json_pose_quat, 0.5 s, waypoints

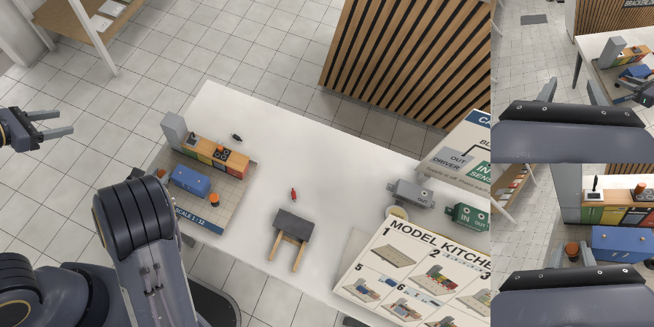R 443 152 884, 80 14 -59, 17 -99 0, 30. L 417 398 1029, 77 -28 -57, -34 -94 0, 59. Base. Camera 237 -212 1687, 38 18 -91, 43 -90 0
{"right": {"position": [0.443, 0.152, 0.884], "rotation": [0.040, -0.888, -0.076, -0.452], "gripper": 0.030}, "left": {"position": [0.417, 0.398, 1.029], "rotation": [0.080, 0.874, -0.155, 0.454], "gripper": 0.059}, "base": [0.000, 0.000, 0.000]}

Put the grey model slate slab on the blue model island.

{"right": {"position": [0.439, 0.152, 0.892], "rotation": [0.038, -0.889, -0.072, -0.450], "gripper": 0.040}, "left": {"position": [0.417, 0.397, 1.030], "rotation": [0.079, 0.874, -0.155, 0.454]}}
